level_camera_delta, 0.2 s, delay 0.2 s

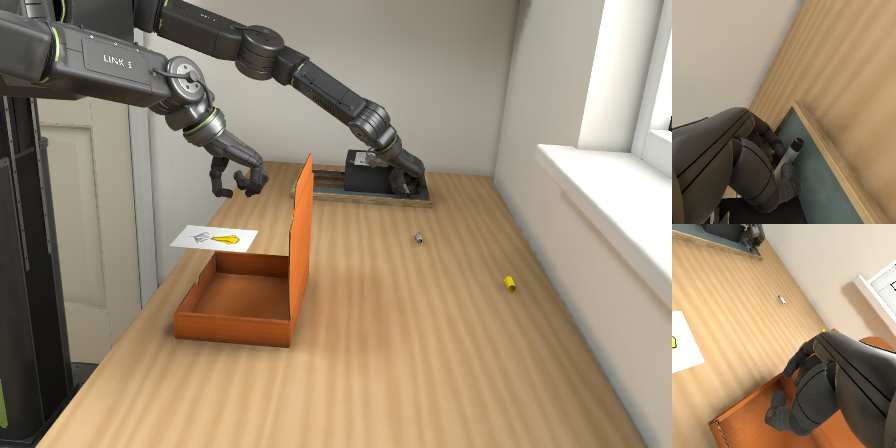R -136 311 926, -1 100 0, 94 1 35, 9, tips 14 24 90, 15 55 92, 5 36 62, -8 34 55, -18 33 50. L 186 428 1366, 2 94 33, -100 2 3, 2, tips 15 -28 90, 15 -48 92, 5 -37 57, -8 -35 50, -18 -34 45. Base. Camera 443, 2 35 94, 100 -5 0

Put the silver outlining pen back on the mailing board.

R500500500500500500499t499499500i501501500m500500500r500500500l500500499 L500505501500500500503t500502500i500499500m500500500r500500499l500500500 B500500500
